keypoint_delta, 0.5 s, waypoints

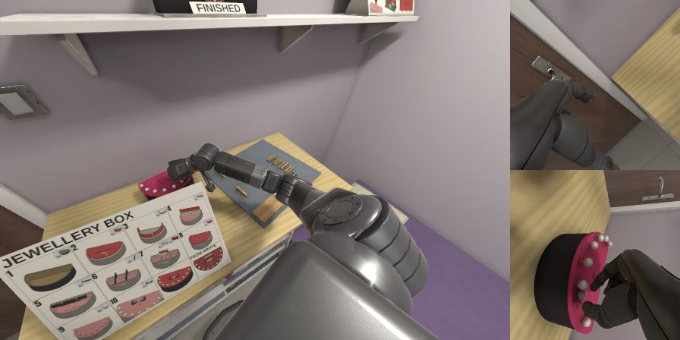R -296 524 493, -28 76 59, -90 0 -44, 7, tips 15 31 124, 15 62 125, 7 43 74, -10 40 66, -22 39 60. L -735 348 83, 1 100 -1, 35 -1 -94, 96, tips 15 13 123, 23 -104 125, 6 -106 126, -10 -40 66, -21 -39 59. Base. Head -47 43. Camera 629, 1 70 72, 100 -2 0

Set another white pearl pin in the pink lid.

R500514500504500502496500498i500501500m500500500l500500499 L500500500t500500500i500498500m500500500l500500500 B500500500
